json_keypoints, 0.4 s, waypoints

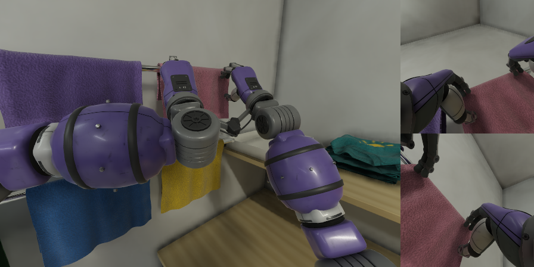R 724 -81 1399, 94 30 -14, 12 9 99, 44, tips 15 17 125, 24 77 125, 6 76 125, -10 40 66. L 615 59 1400, 95 30 -14, -12 -9 -99, 44, tips 15 -17 124, 24 -77 125, 7 -76 125, -10 -40 67. Base. Head 0 15. Camera 166 0 1396, 97 0 -26, 0 -100 0
{"right": {"points": [610.5, -117.0, 1416.2, 720.1, -84.1, 1367.9, 727.5, -78.2, 1431.1], "thumb": [14.9, 17.5, 124.6], "index": [23.7, 76.6, 125.3], "middle": [6.0, 76.2, 125.3], "ring": [-10.1, 40.3, 65.7]}, "left": {"points": [501.9, 23.2, 1416.5, 611.5, 55.9, 1368.1, 619.1, 61.4, 1431.4], "thumb": [15.2, -17.3, 124.5], "index": [23.7, -76.6, 125.5], "middle": [6.9, -76.0, 124.8], "ring": [-10.0, -40.1, 66.5]}, "base": [0.0, 0.0, 0.000], "head": [0.000, 0.262]}

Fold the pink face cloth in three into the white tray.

{"right": {"points": [599.4, -124.6, 1290.2, 717.2, -86.0, 1296.8, 700.7, -98.6, 1357.0], "thumb": [15.0, 17.6, 124.6], "index": [24.2, 76.8, 125.9], "middle": [5.9, 76.1, 125.3], "ring": [-10.1, 40.3, 65.4]}, "left": {"points": [491.1, 15.0, 1290.4, 608.9, 53.8, 1297.4, 592.2, 40.7, 1357.7], "thumb": [15.1, -18.0, 124.4], "index": [23.5, -77.0, 125.5], "middle": [6.9, -76.1, 124.8], "ring": [-10.0, -39.6, 66.1]}, "base": [-0.1, 0.2, 0.000], "head": [0.001, 0.264]}
